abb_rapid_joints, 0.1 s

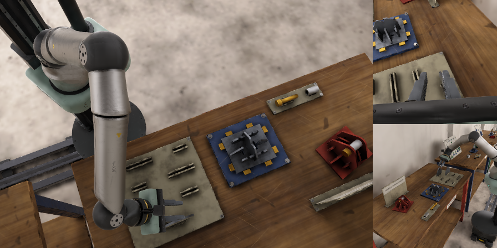R joints -6 46 -47 98 -93 -73 -124, 635 -123 135, 50 51 -70, 72 -70 0, 28. Torso joints 530. Camera 693 -165 1045, -21 27 -94, 77 63 0
MoveAbsJ [-6.5,45.9,-46.7,98.1,-92.9,-73.4,-124.1], vmax, fine, tool0;
g_MoveTo 27.9;
Set_torso [529.9];

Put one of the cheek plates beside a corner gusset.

MoveAbsJ [-0.5,49.4,-45.4,90.7,-97.7,-81.2,-127.6], vmax, fine, tool0;
